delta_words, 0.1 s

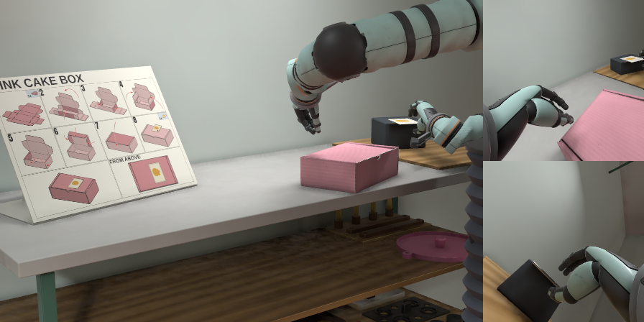R 452 294 1954, -15 47 87, -8 -88 46, 34, tips 13 16 104, 17 62 105, 3 63 105. L 161 255 1635, 40 84 36, 50 13 -86, 3, tips 13 -37 105, 17 -63 105, 3 -42 105. Base. Camera 385, 0 20 98, 100 2 0

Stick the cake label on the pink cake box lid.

R left 3 down 2 away 16 tipaway 0 close 1t500500500i500500500m500500500 L right 0 close 3t500500499i500505500m500500500
